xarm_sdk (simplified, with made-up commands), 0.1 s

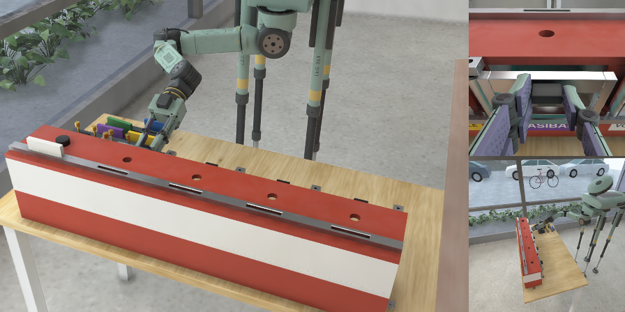R 843 -173 943, 92 -5 -38, -6 -100 0, 32. Base. Camera 1853 359 1679, -79 -24 -56, -30 95 2
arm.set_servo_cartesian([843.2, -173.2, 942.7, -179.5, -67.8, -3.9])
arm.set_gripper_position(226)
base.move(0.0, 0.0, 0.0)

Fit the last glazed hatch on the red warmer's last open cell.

arm.set_servo_cartesian([850.7, -172.7, 942.1, -179.5, -68.1, -3.9])
arm.set_gripper_position(146)
